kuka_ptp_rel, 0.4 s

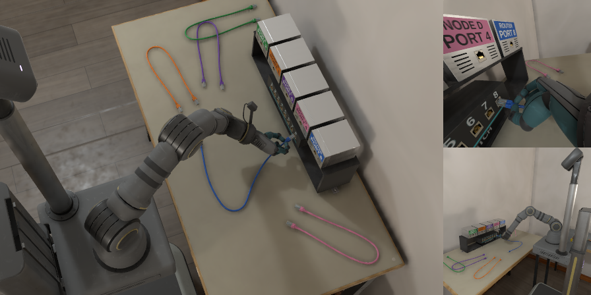R joints -26 58 10 90 81 -63 34, 601 159 852, 85 11 -51, 10 -99 -4, 0, tips 14 33 91, 15 48 93, 5 38 52. Torso joints 547. Base. Camera 123 -491 2351, 17 42 -89, 94 -35 2

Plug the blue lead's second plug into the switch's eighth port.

PTP_REL {A1 0.07, A2 0.64, A3 -0.13, A4 -0.64, A5 -0.17, A6 0.17, A7 0.01}
GRIP(0.3)
SET_thumb({thumb_x -3.0, thumb_y -10.0, thumb_z 12.2})
SET_index({index_x -3.2, index_y 7.9, index_z 12.2})
SET_middle({middle_x 0.0, middle_y 0.0, middle_z -1.1})
